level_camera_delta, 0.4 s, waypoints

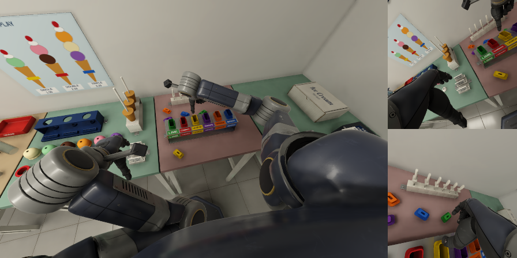R 9 476 479, 0 100 -1, 34 1 94, 40, tips 15 9 125, 15 85 126, 7 44 74, -10 40 66, -22 39 58. L -216 396 160, 0 100 0, 36 0 -93, 96, tips 15 12 123, 21 -106 124, 4 -106 125, -13 -107 122, -28 -104 102. Base. Camera 1421, 0 82 57, 100 0 0

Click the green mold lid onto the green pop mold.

R545545555501546500501t500500500i500500500m500500499r500500500l500500502 L501500500500500500500
